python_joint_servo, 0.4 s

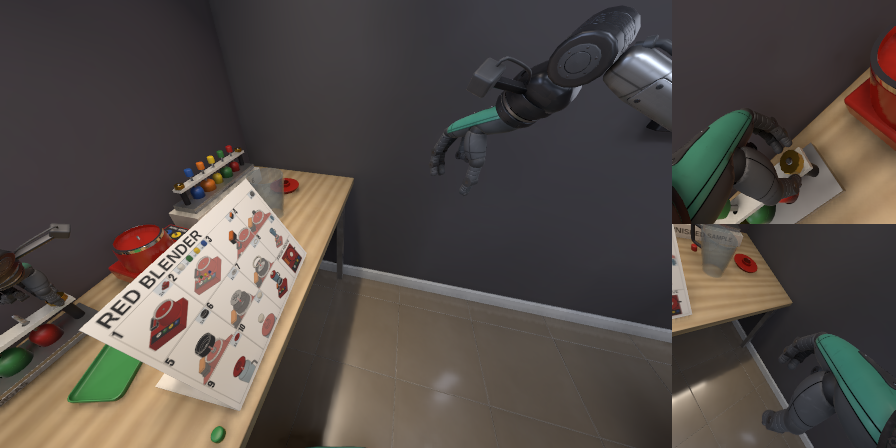R joints 86 61 -58 110 77 -84 31, 497 -218 367, -1 1 -100, 97 26 -1, 63, tips 15 7 125, 24 85 125, 6 85 125, -10 40 66, -22 39 59. L joints -13 67 19 89 36 -70 62, 406 654 111, 1 0 -100, -44 -90 -1, 36, tips 15 -21 124, 24 -73 126, 6 -73 125, -10 -40 66, -21 -39 60. Torso joints 320. Base. Head 0 36. Camera 112 0 567, 78 0 -63, 0 -100 0
right.servo_j([1.499, 1.071, -1.004, 1.927, 1.341, -1.472, 0.547])
right.gripper.move(0.063)
right.move_thumb(0.015, 0.007, 0.125)
right.move_index(0.024, 0.085, 0.125)
right.move_middle(0.006, 0.085, 0.125)
right.move_ring(-0.010, 0.040, 0.066)
right.move_little(-0.022, 0.039, 0.059)
left.servo_j([-0.232, 1.173, 0.324, 1.554, 0.630, -1.226, 1.082])
left.gripper.move(0.036)
left.move_thumb(0.015, -0.021, 0.124)
left.move_index(0.024, -0.073, 0.126)
left.move_middle(0.006, -0.073, 0.125)
left.move_ring(-0.010, -0.040, 0.066)
left.move_little(-0.021, -0.039, 0.060)
torso.move(0.320)
base.move(0.000, 0.000, 0.000)
head.move(0.000, 0.629)

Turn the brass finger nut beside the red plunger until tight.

right.move_little(-0.021, 0.039, 0.059)
left.servo_j([-0.232, 1.174, 0.324, 1.553, 0.633, -1.224, 1.077])
left.gripper.move(0.026)
left.move_thumb(0.015, -0.026, 0.124)
left.move_index(0.024, -0.067, 0.126)
left.move_middle(0.006, -0.067, 0.125)
head.move(-0.003, 0.626)
